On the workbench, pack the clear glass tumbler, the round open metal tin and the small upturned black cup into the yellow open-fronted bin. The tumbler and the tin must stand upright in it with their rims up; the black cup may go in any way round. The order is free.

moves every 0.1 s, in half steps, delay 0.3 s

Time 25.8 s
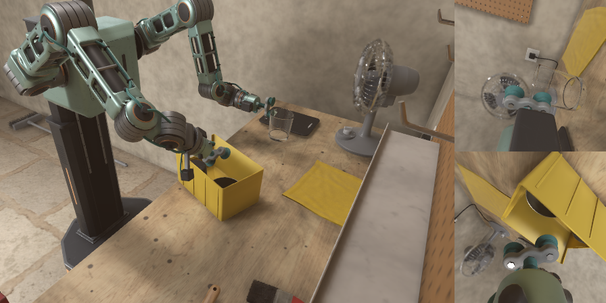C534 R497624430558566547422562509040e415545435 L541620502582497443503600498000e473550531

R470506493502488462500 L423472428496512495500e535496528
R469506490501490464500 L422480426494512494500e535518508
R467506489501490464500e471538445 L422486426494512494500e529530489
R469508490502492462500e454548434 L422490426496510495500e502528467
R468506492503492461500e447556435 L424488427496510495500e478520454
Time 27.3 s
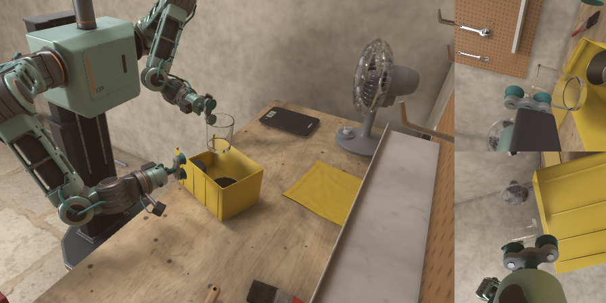C534 R476628424577500563499600500040e389575402 L493607462566498425502600499000e464544528

hold
R499498502 L505494496
R498498504 L506492494495500497500
L506492494
hold
hold
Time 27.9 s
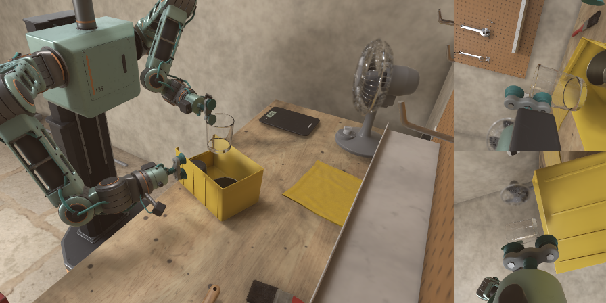C534 R476628424577500563499600501040e389575402 L492607462567497426502600498000e464545528

hold
L504498497e538514514
Le579536534
Le601550544
L505498498496498495500e604550543
Le686618590
L516498504e646608580
Le578568554
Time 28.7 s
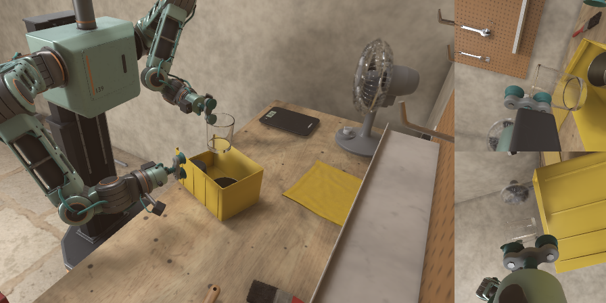C534 R475628424577500563499600501040e389575402 L493606461567497425502600498000e463544528

Le544542540
L494498499e532528533
L497516501e508506514
R502500501 L504544505495502497500e484484487
L507566504496504498500e466474463
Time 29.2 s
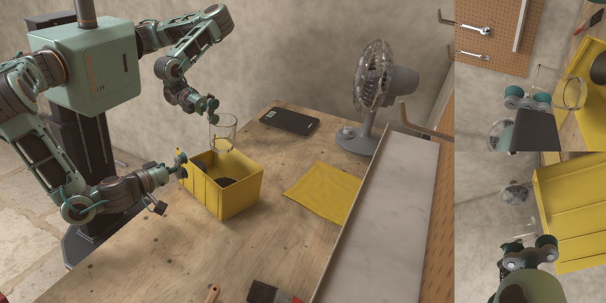C534 R476628424577500563499600500040e389575402 L494607461567497425502600498000e493564546

L505578503498504499500e458488447
L503578504e468516451
L503578504496500498500e482540458
L503576504e490550465
L503570504496500498500e488552468
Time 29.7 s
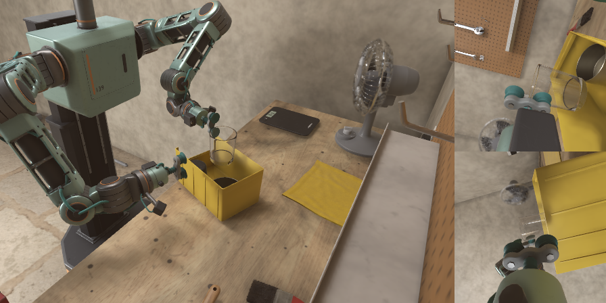C534 R476628424577500563499600501040e389575402 L495618462565497424502600498000e489561541

L501554503e488542475
L498532499e497534485
L498516499e502524492
Le502514496
hold
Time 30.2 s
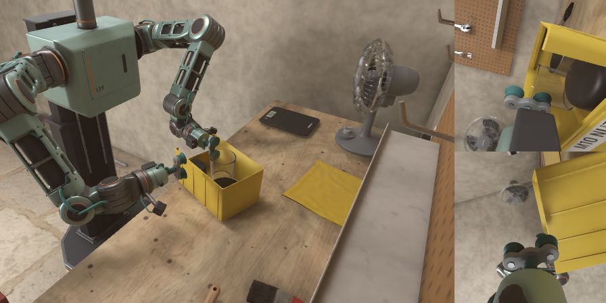C534 R476628424577500563499600501040e389575402 L495639462564498423501600498000e485571531

hold
hold
hold
L499500502
L498502504
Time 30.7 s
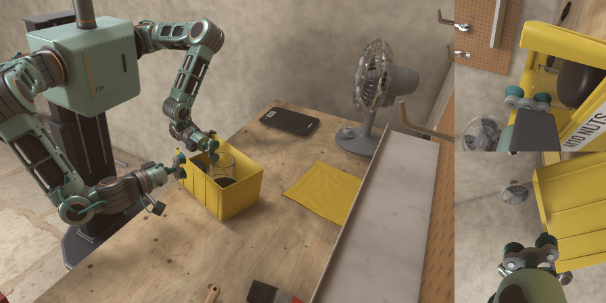C534 R475628424577500563499600501040e389575402 L495641462564498423501600498000e485573530

hold
hold
hold
R500500500500500500460 L500500500502500501530
hold
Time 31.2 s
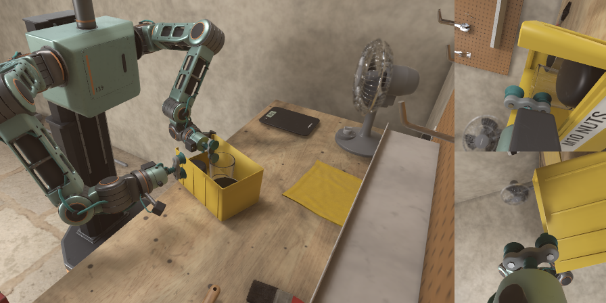C534 R475628424577500563499600501040e389575402 L495642463564497423502600498000e485574530

hold
hold
L500500500
hold
L494494506
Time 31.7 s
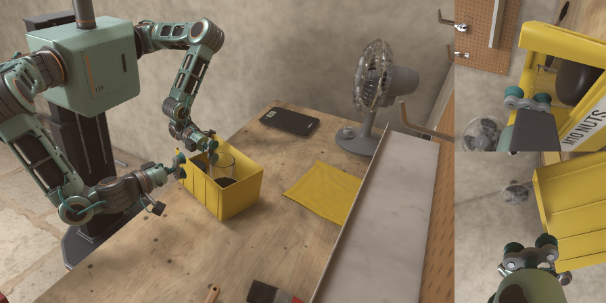C534 R475628424577500563499600501000e389575402 L495642463564499423501600499040e485573530

L487482516e525510525
L479464525
L476438532
R504506505 L474420536
R514522512498500499500 L471412537500500500500
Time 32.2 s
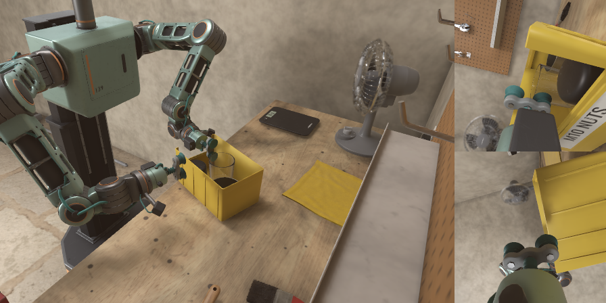C534 R475628424577500563499600501000e389575402 L493640464564498423501600499040e488574533

R523536520 L473416533
R533542527 L479430530498500499500
R535536528500502500500 L484450521
R530518525 L491476509498500499500
R523506520 L495492502
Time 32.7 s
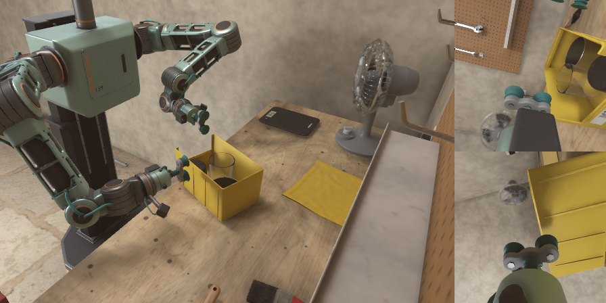C534 R478632426577500563500600500000e393579403 L486620473564499423501600499040e503580557

R517502514
R510500508
hold
hold
hold
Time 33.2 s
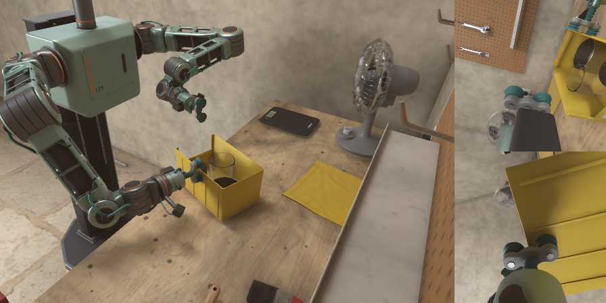C534 R486637432578500563500600500000e400583406 L484613476564498423501600499040e506585563

hold
R503498504
L501500503
hold
hold
hold
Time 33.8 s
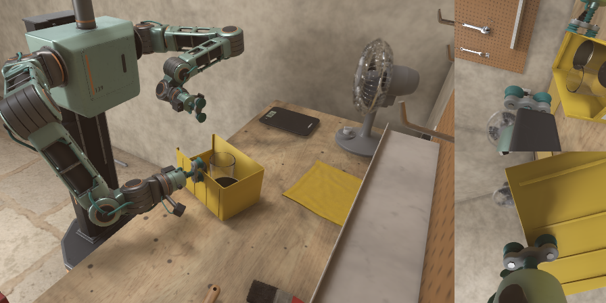C534 R486637432578502563498600499000e400582406 L484613476564498423501600498040e506585563

R517500486
R535500469
R545500456
R547500451
R547498451 L502500501
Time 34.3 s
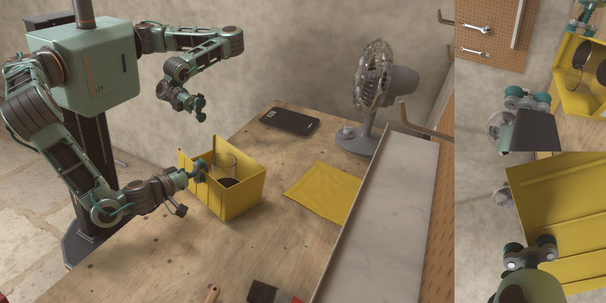C534 R487637431577502563498600499000e401583406 L484613476564498423501600498040e506585563

R548498453
R548498453
R549496456500502496500e520608529
R544496460e525614546
R537498461e528598554
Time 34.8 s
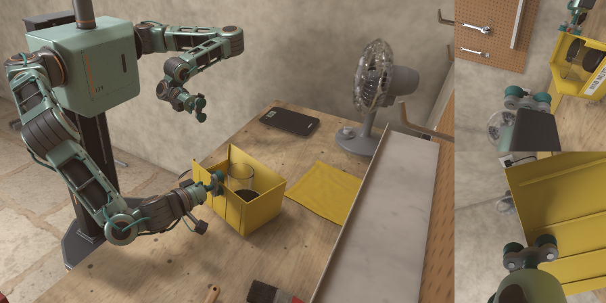C534 R501637418577502564498600499000e405597409 L484613476564498423501600498040e506585563

R520502472e523562542
R507500488506504494500e509528521
hold
hold
hold
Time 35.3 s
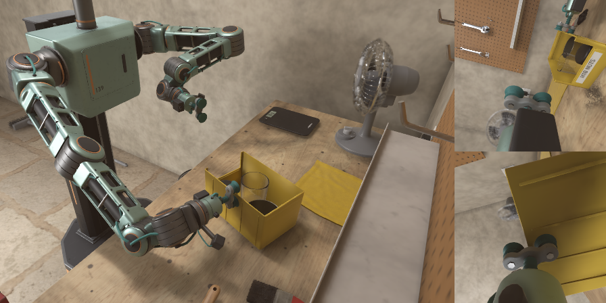C534 R510637408577503564498600498000e412620419 L484613476564498423501600498040e506585564

R501496503
R501498503503502495530 L499500502
hold
R499498502
hold
R499500502503500499500
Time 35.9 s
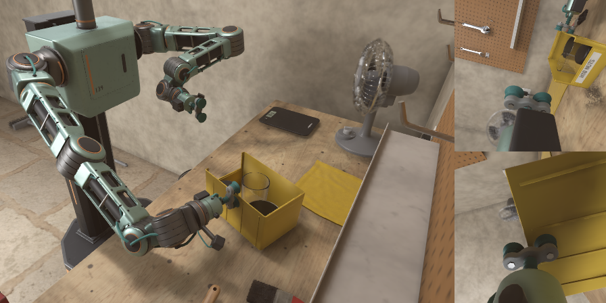C534 R510637408577502564498600498000e413621420 L484613476564498423501600498040e506585563

hold
R496500498
R489500492
R481500485
R476500482
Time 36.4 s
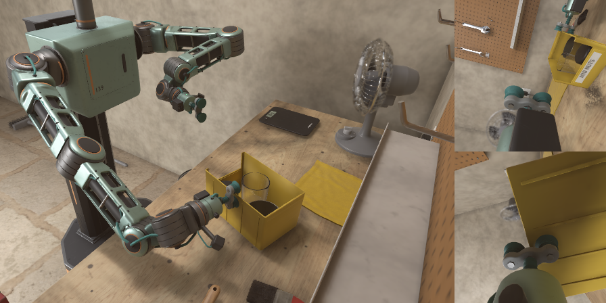C534 R510637408577501564499600500040e413621420 L484613476564498423501600498040e506585563

R471494477
R463480471
R459470466
R462468470
R471474477
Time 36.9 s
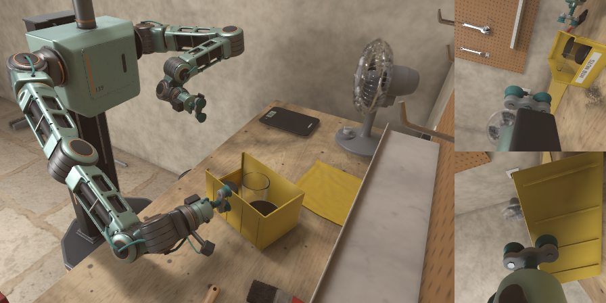C534 R505637404577500563500600500040e409621417 L484613476564498423501600498040e506585563

R485486490
R496496498 L502500501
hold
hold
hold
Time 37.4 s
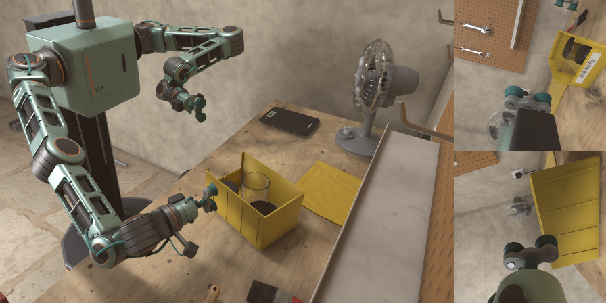C534 R497630397577500563500600500040e403616411 L484613476564498423501600498040e506585563

hold
hold
hold
hold
hold
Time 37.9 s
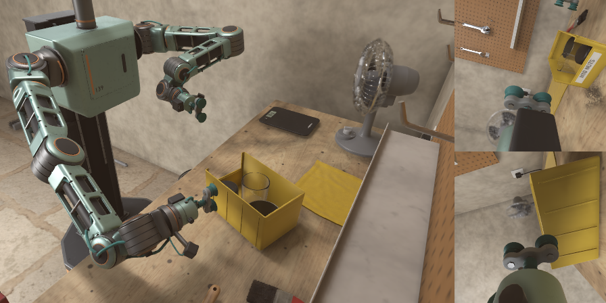C534 R497630397577500564500600500040e403617411 L484613476564498423501600498040e506585563

hold
hold
hold
hold
hold
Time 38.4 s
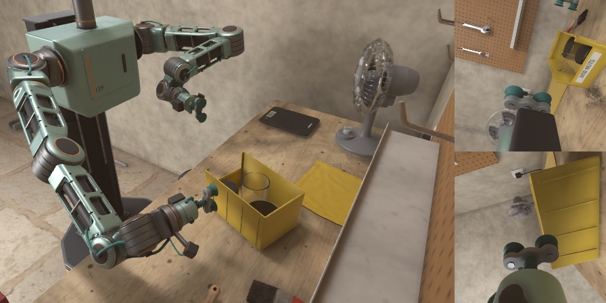C534 R497630397577500564500600500040e403617411 L484613476564498423501600498040e506585563

done
